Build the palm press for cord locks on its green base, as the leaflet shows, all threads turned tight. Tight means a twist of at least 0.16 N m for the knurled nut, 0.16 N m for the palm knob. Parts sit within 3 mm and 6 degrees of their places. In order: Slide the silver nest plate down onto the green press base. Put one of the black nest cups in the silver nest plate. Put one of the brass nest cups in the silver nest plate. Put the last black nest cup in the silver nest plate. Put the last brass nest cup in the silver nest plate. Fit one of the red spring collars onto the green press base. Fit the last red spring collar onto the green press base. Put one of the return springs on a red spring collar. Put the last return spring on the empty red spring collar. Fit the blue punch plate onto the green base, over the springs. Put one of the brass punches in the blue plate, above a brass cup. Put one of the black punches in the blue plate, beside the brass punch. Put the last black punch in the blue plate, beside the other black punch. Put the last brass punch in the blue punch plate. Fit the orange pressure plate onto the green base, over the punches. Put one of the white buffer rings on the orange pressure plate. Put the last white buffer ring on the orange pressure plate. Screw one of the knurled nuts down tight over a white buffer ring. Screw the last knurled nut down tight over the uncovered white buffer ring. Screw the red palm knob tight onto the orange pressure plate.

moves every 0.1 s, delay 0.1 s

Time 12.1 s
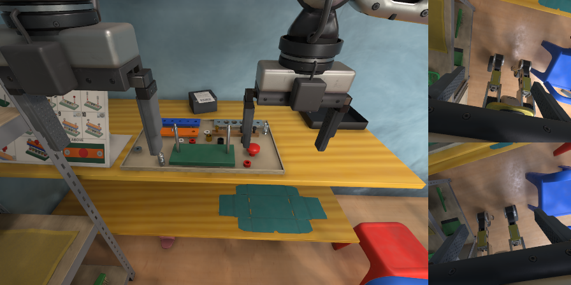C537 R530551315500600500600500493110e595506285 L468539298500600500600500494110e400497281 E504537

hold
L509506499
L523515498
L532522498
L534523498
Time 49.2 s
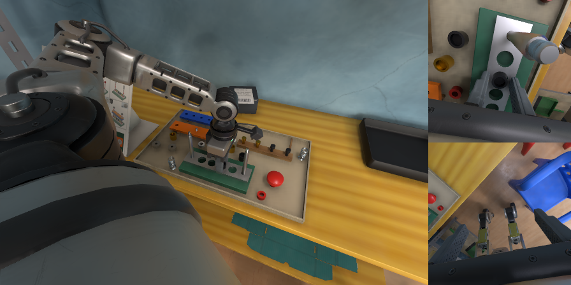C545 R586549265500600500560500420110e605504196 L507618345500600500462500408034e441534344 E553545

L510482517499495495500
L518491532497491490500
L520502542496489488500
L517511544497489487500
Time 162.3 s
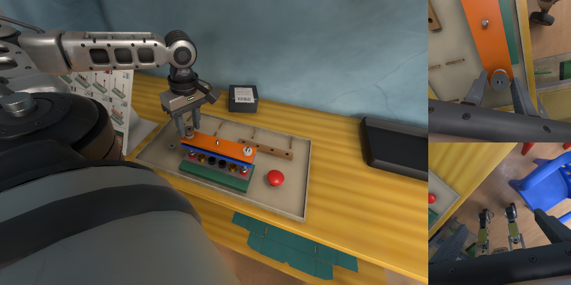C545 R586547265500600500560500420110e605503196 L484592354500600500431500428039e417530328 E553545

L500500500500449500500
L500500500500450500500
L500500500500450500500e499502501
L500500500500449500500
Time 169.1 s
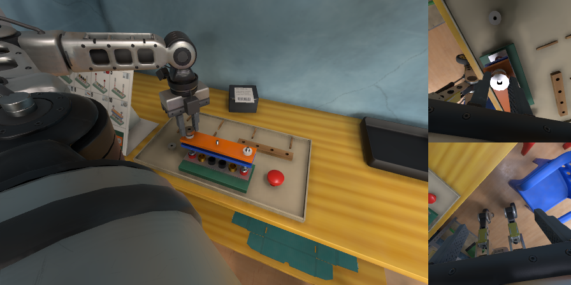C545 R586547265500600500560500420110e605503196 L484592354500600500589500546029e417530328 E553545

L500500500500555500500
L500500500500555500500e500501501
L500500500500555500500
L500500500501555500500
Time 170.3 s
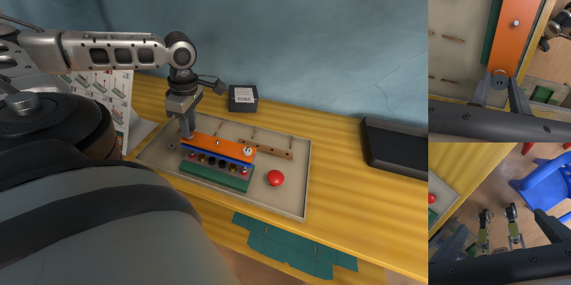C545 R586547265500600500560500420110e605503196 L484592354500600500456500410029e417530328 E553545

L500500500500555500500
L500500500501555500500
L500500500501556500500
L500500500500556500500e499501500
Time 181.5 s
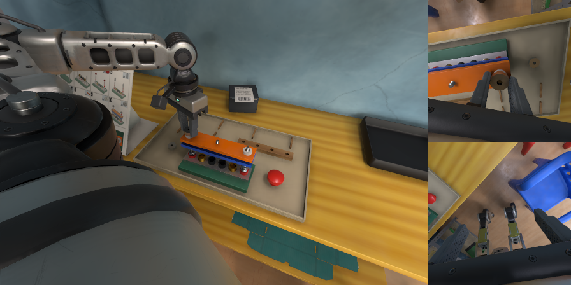C545 R586547265500600500560500420110e605504196 L484593354500600500429500570029e417529328 E553545

L500500500500501500510
hold
hold
hold
L500493500
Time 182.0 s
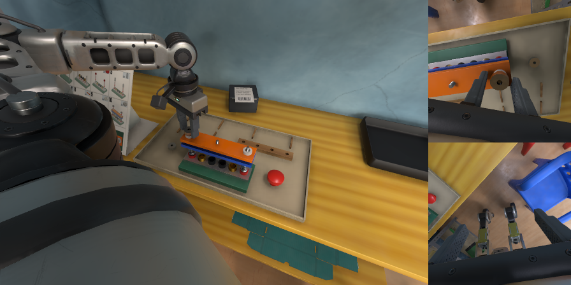C545 R586547265500600500560500420110e605504196 L484593354500600500429500571039e417529328 E553545

L501482501
L496479509500499500500
L485485524500498500500
Re500499500 L475498531500497500503e493503493
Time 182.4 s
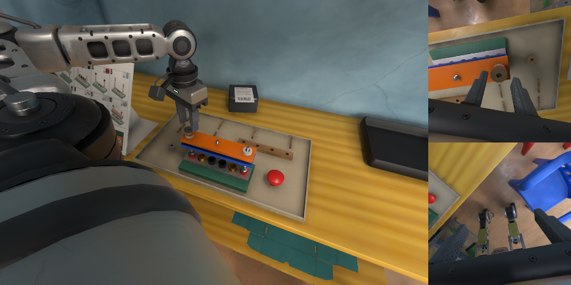C545 R586547265500600500560500420110e605504196 L483587356500600500429500571039e417529328 E553545

L467514529500496500500
L467528522500496500500
L473540513501497500500
L481547507501497500500
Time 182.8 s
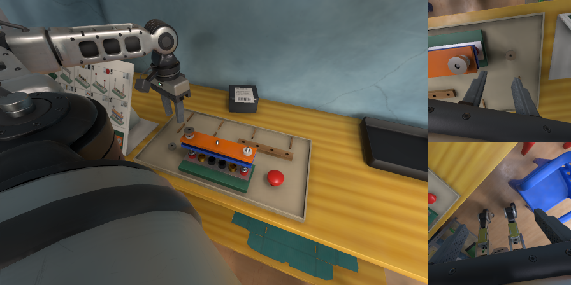C545 R586547265500600500560500420110e606504196 L470592368500600499425501567042e413530324 E553545

L489550503501496500500
L495546501500496500503
L498537501500497500500
L499524500501497500500
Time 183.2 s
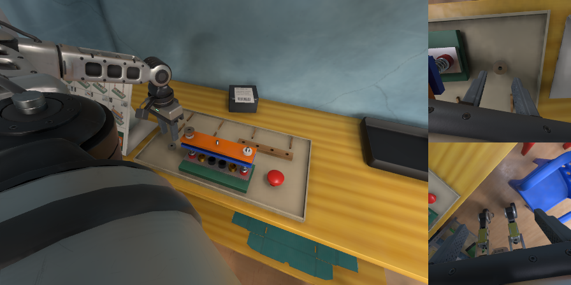C545 R586547265500600500560500420110e605504196 L465613370500600500422500563045e415529326 E553545

L500510499
L500501500500500500500
hold
hold
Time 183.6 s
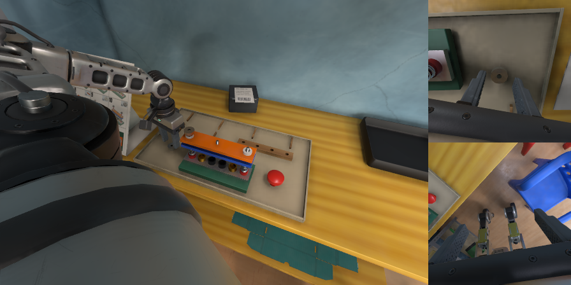C545 R586547265500600500560500420110e605504196 L464619370500600500421500561045e416530328 E553545

L501500500
hold
hold
hold
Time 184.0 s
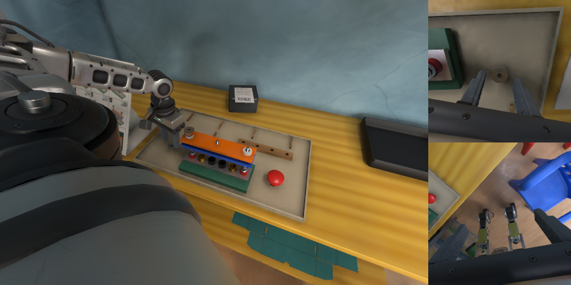C545 R586547265500600500560500420110e605504196 L464619370500600500421500561045e417530328 E553545

L500509499
L501516499
L501513500
L500506500
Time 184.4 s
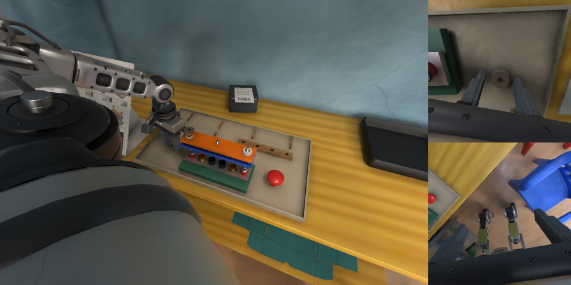C545 R586547265500600500560500420110e605504196 L465623369500600500421500561045e418530329 E553545

hold
hold
L500500500500500500475
hold
hold
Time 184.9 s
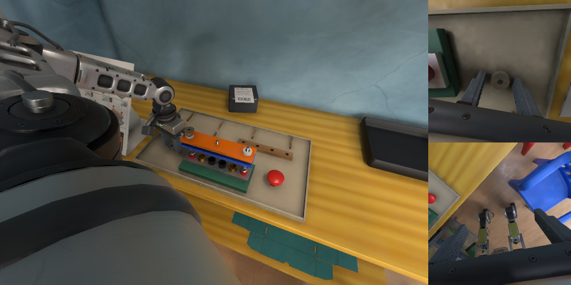C545 R586547265500600500560500420110e605504196 L465624370500600500421500561045e419530330 E553545

hold
hold
hold
L502486501500500500504
L505470503500499500500e492500493
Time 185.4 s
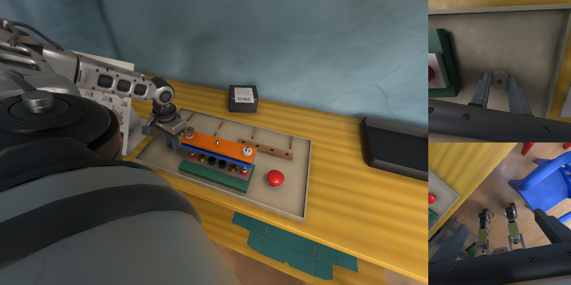C545 R586547265500600500560500420110e605504196 L465624369500600500421500561027e419530330 E553545

L515460505500493500500e495502496
L526458506500488500500e505503505
L537464501499486500500e513503512
L544471493500485500500
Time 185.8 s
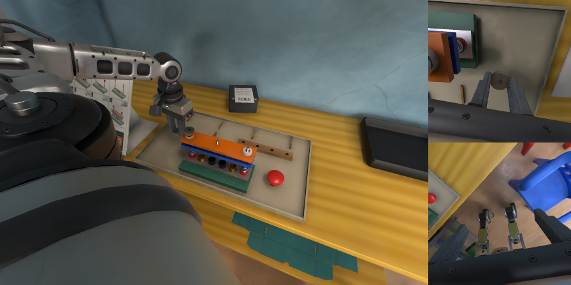C545 R586547265500600500560500420110e605504196 L473607372500600500414500550027e417531329 E553545

L547476485500485500500
L546478479500486500500
L545480474500486500500
L543481471499485500500
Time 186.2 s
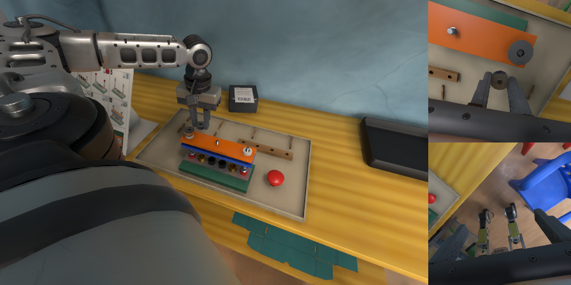C545 R586547265500600500560500420110e605504196 L493596364500600501405500530027e426531336 E553545

L541481469499485499500
L540480467500485499500
L538478465500485500500
L535478466499485500500
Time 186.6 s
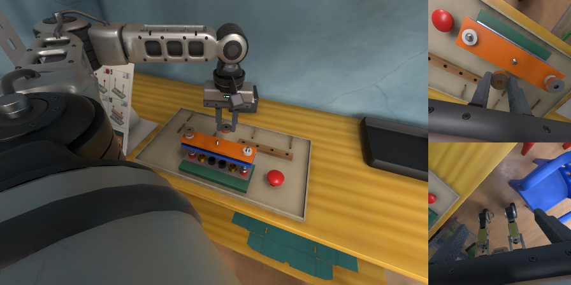C545 R586547265500600500560500420110e605504196 L511587350500600501400500508027e438531343 E553545

Re500500499 L529481470499485500500e530493511
L522486476500486500500
L512492487500491500500
L504498496
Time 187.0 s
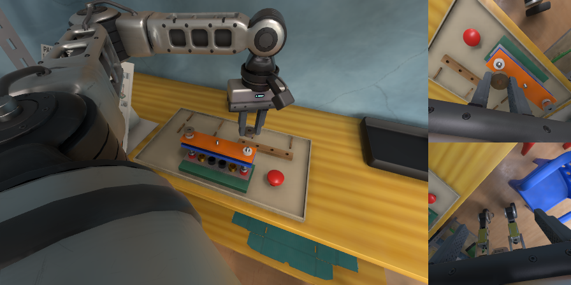C545 R586547265500600500560500420110e605503196 L523579338500600501401500488027e451529348 E553545

L500500500
hold
L500502500500500500490
L500515500
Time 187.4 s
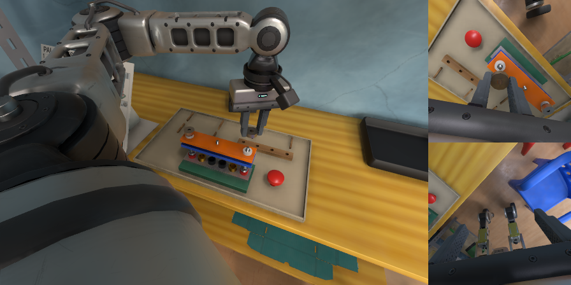C545 R586547265500600500560500420110e605503196 L523579338500600500401500486027e452529348 E553545

L499528500500501500500
L499525500
L500516500500500499500
L500510500
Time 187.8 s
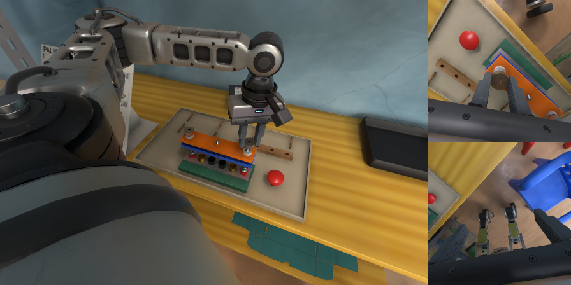C545 R586547265500600500560500420110e605503196 L523589338500600500401500487027e452531348 E553545

L500509500500503500500
L500508500500519500500
L500508501499537501500
L499508501500545501500
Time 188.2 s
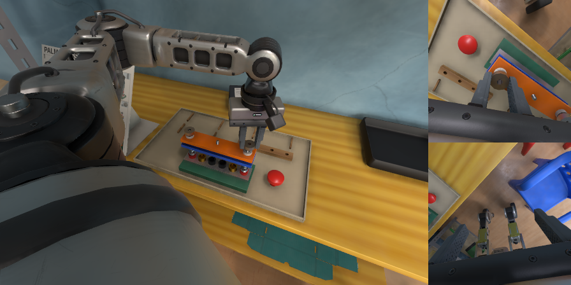C545 R586547265500600500560500420110e606504197 L523590338501600500400501507027e452532348 E553545

L499508501500546500500e500500500
L500508501500547500500e501499500
L500508501500547500500
L501508501500547500500
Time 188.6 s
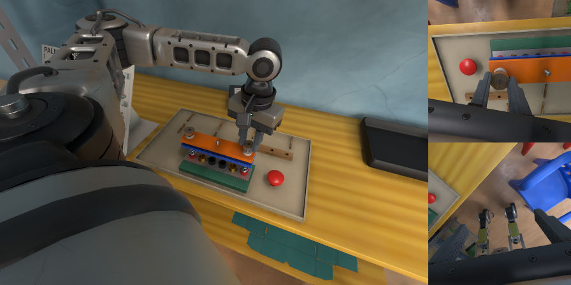C545 R586547265500600500560500420110e606504197 L523590338500600500428500569027e452532349 E553545

L501508501500543500500
L501508501499527500500
L501508501499510500500
hold
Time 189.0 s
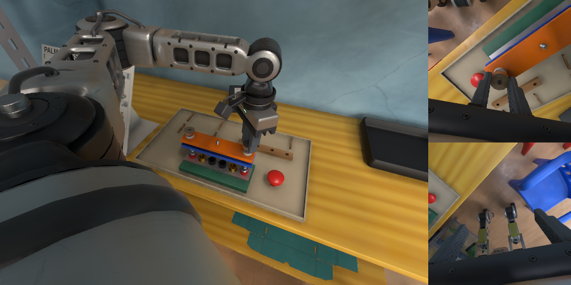C545 R586547265500600500560500420110e606504196 L523591338500600500469500595027e452532348 E553545

hold
L500501500500478500512
L500501500500456500500e500498500
L500500500500448500500
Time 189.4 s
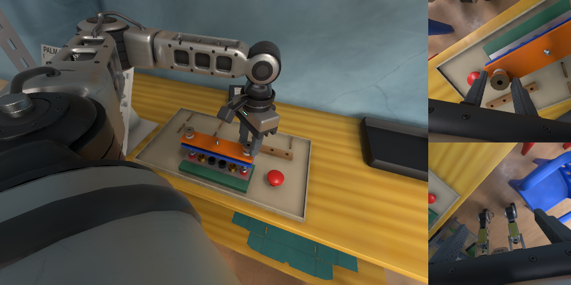C545 R586547265500600500560500420110e605504196 L523592338500600500449500586039e452533348 E553545

L500499500500447500500
L500499500500446500500
L500499500500447500500
L500500500500447500500e499498501
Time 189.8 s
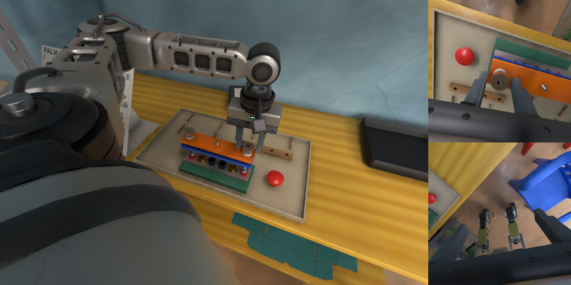C545 R586548265500600500560500420110e605504196 L523592338500600500403500523039e452533348 E553545

L500500500500447500500
L500499500500447500500
L500500500499447500500
L500501500499447500500
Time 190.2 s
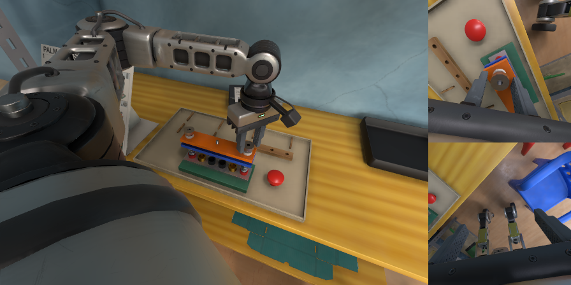C545 R586547265500600500560500420110e605503196 L523591338500600500416500446039e452532348 E553545

L500500500500447500500e500497501
L500500500500447500500
L500500500500446500500
L500500500499446500500
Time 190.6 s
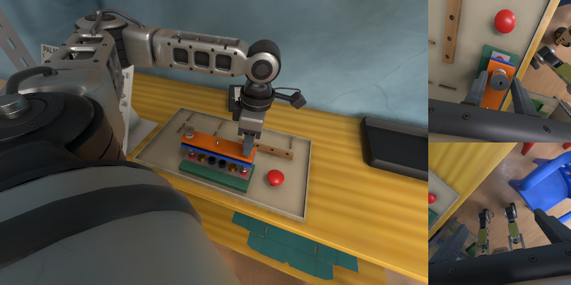C545 R586547265500600500560500420110e605503196 L523591338500600500481500402039e451532348 E553545

L500500500499447500500
L500500500500447500500
L500500500500447500500e502499500
L500500500499447500500
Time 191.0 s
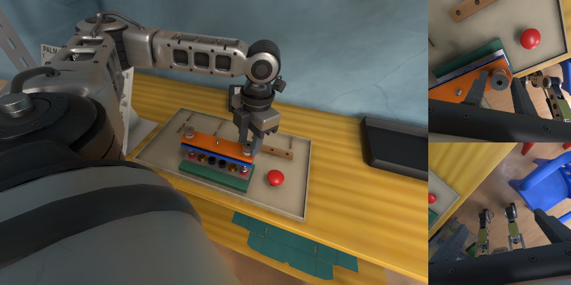C545 R586547265500600500560500420110e605503196 L523591338500600500558500419039e451533348 E553545

L500500500499447500500
L500501500500447500500
L500500500500447500500e502499500
L500500500499447500500
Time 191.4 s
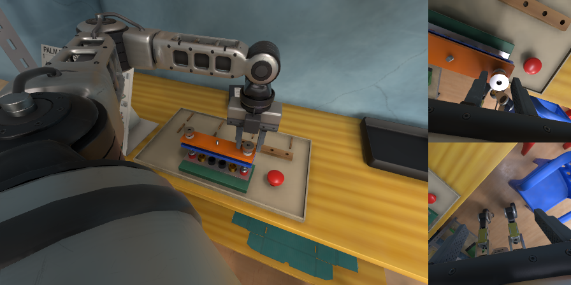C545 R586547265500600500560500420110e605504196 L523592338500600500599500486039e451533348 E553545

L500500500499447500500
L500500500500447500500
L500500500500454500479
L500500500500491500500e500497501
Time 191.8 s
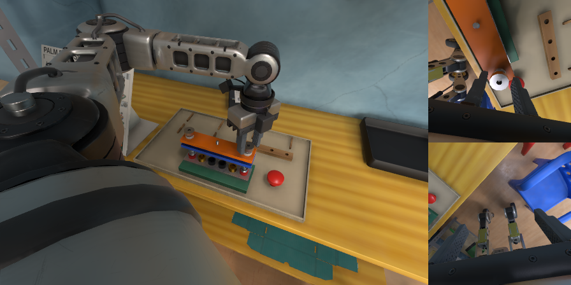C545 R586548265500600500560500420110e605504196 L523592338500600500580500560039e451533348 E553545

L500500501500531500500
L500500501500550500500
L500500501501553500500
L500500501501553500500
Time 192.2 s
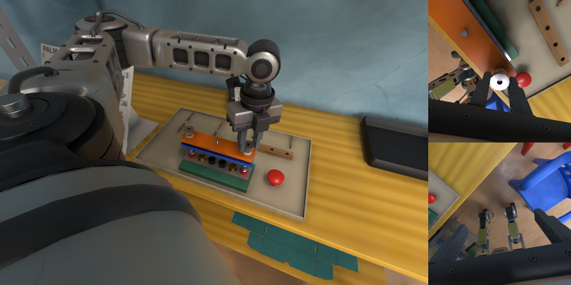C545 R586547265500600500560500420110e605503196 L523591338500600499598500521029e451532348 E553545

L501500501500553500500
L501500501500553500500e501496501
L501500501501554499500
L501500501501554499500
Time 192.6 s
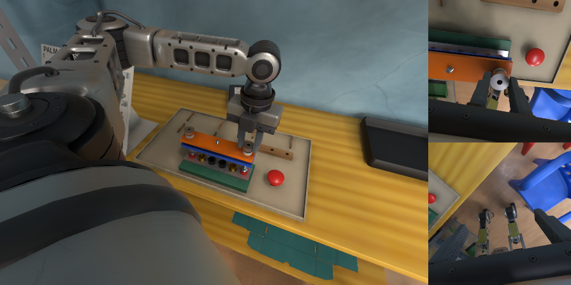C545 R586547265500600500560500420110e605504196 L523592338500600499583500444029e452532348 E553545

L501500501501553499500
L501500501500553500500
L501500500500553500500
L501500500501553499500
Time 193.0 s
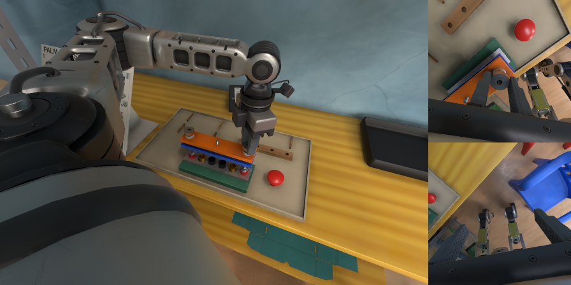C545 R586547265500600500560500420110e605503196 L523592338499600499517499401029e452533348 E553545

L501500500500553499500e500496501
L501500500500553499500
L501500500501554499500
L501500500500554500500
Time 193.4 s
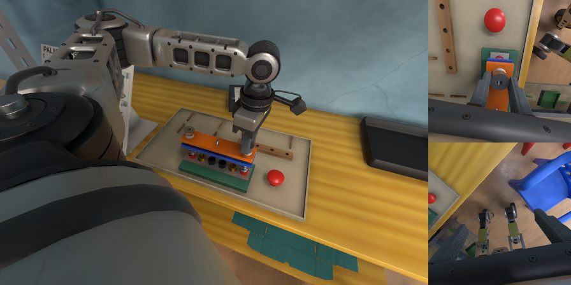C545 R586547265500600500560500420110e605503196 L523592338500600500441500420029e451532348 E553545

L501500500500553500500
L501500500501553499500
L501500500500553499500
L501500500500553499500e500499500
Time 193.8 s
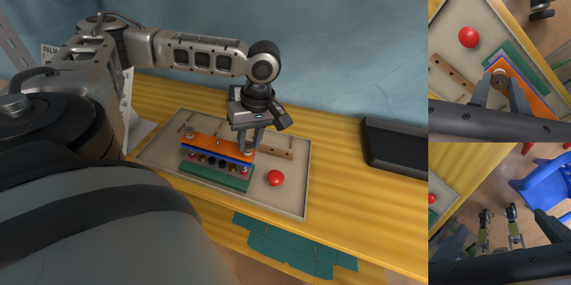C545 R586547265500600500560500420110e605503196 L523592338500600500401500488029e452532348 E553545

L501500500500553499500
L501500500500553499500
L501500500500553499500
L500500500500554499500e499498500
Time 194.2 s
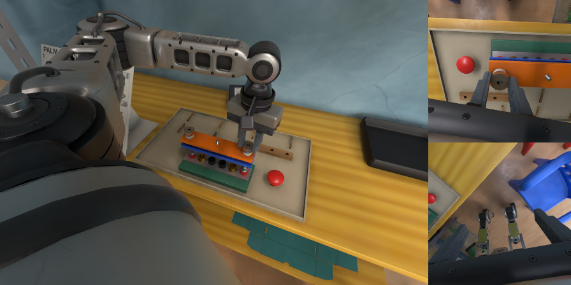C545 R586547265500600500560500420110e605503196 L523592338500600500422500563029e452532348 E553545

L500500500500550499500
L500500500500531499500
hold
hold
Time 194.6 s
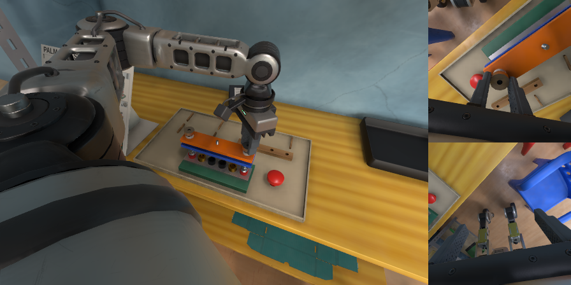C545 R586547265500600500560500420110e605503196 L523592338500600500469500595029e452532348 E553545

L500500500500500500500
L500500500500496500510
L500500500500478500500
L500500500500458500500
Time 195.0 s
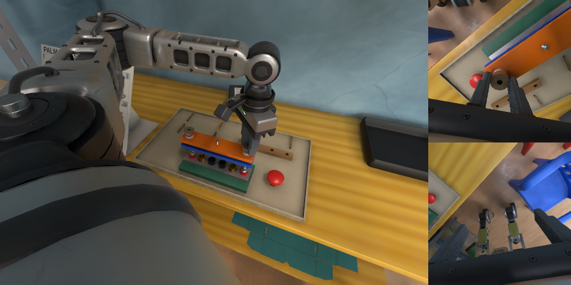C545 R586547265500600500560500420110e605504196 L523592338500600500463500593039e452532348 E553545

L500500500500448500500
L500500500499447500500e499497501
L500500500499447500500
L500500500500447500500
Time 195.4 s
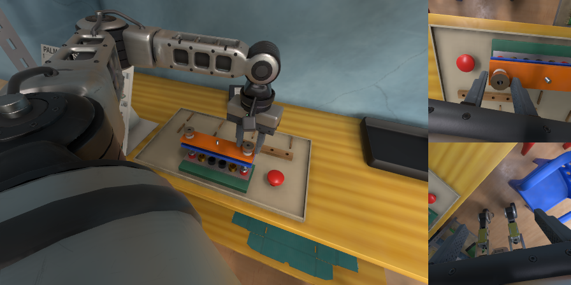C545 R586547265500600500560500420110e605503196 L523592338500600500409501541039e451532348 E553545

L499501500500447501500
L500500500500447500500
L501500500500447500500
L500500500499447500500e501499500
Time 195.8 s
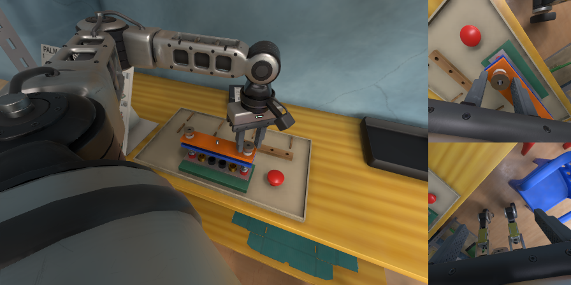C545 R586547265500600500560500420110e605503196 L523592338500600500407500463039e451532348 E553545

L500500500499447500500
L500500500500446500500
L500500500500447500500
L500500500500447500500e500497501
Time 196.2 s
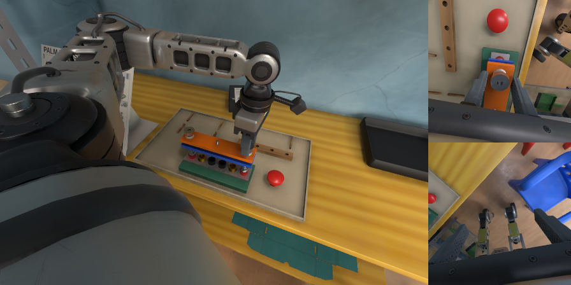C545 R586548265500600500560500420110e605504196 L523592338500600500463500407039e451533348 E553545

L500500500499447500500
L500500500499447500500
L499500500500447501500
L500500500500447501500
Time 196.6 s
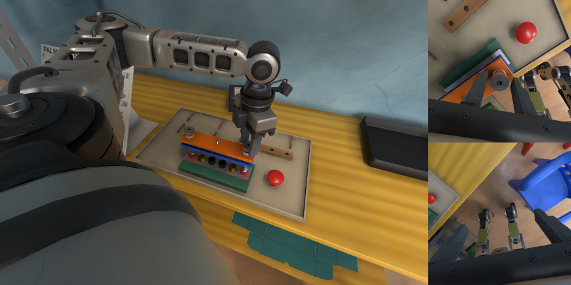C545 R586547265500600500560500420110e605503196 L523592338500600500541500409039e451532348 E553545

L500500500500447500500
L500500500500447500500
L500500500500447500500e499497501
L500500500499447500500
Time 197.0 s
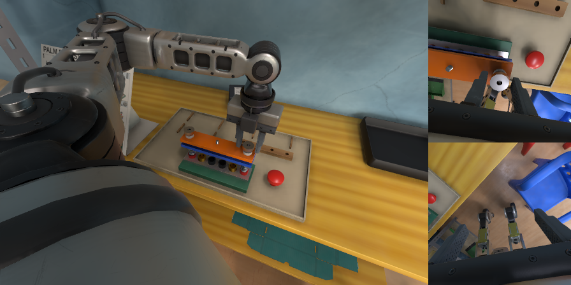C545 R586547265500600500560500420110e605503196 L523592338500600500594500466039e452533348 E553545

L500500500500446499500
L500500500500446500500
L500500500500447500500
L500500500500455500479
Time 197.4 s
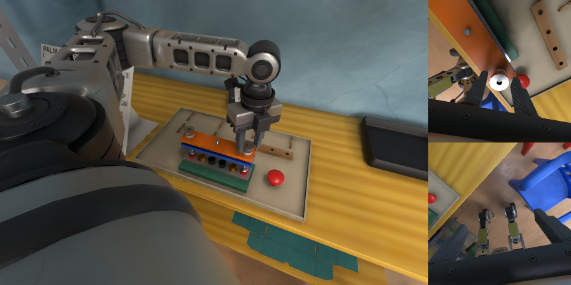C545 R586547265500600500560500420110e605503196 L523591338500600500589500545039e451532348 E553545

L500500500500492500500
L500500500500531500500e501498500
L501500500500550500500
L501500500500553500500
